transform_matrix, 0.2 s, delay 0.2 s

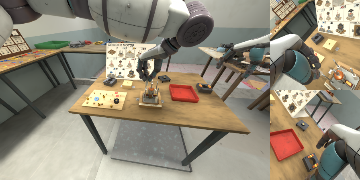R 725 -451 219, 0 1 -100, 87 49 0, 63, tips 21 1 153, 21 114 155, 9 55 93. L 662 -28 191, 2 4 -100, -54 -84 -5, 1, tips 22 -47 153, 33 -68 154, 8 -68 154. Base. Head 4 38. Camera 265 6 419, 79 6 -61, 7 -100 0
right matrix: -0.485 0.874 0.002 0.725 0.874 0.485 0.006 -0.451 0.005 0.004 -1.000 0.219; gripper: 0.063; thumb: 0.021 0.001 0.153; index: 0.021 0.114 0.155; middle: 0.009 0.055 0.093
left matrix: 0.844 -0.536 0.025 0.662 -0.536 -0.843 0.042 -0.028 -0.001 -0.048 -0.999 0.191; gripper: 0.001; thumb: 0.022 -0.047 0.153; index: 0.033 -0.068 0.154; middle: 0.008 -0.068 0.154
base: 0.000 0.000 0.000
head: 0.075 0.661

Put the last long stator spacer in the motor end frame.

right matrix: -0.485 0.874 0.002 0.725 0.874 0.485 0.006 -0.450 0.005 0.005 -1.000 0.220; middle: 0.009 0.054 0.092
left matrix: 0.844 -0.536 0.025 0.662 -0.537 -0.843 0.037 -0.028 0.001 -0.045 -0.999 0.183; gripper: 0.000; thumb: 0.022 -0.051 0.151; index: 0.033 -0.065 0.153; middle: 0.009 -0.065 0.153
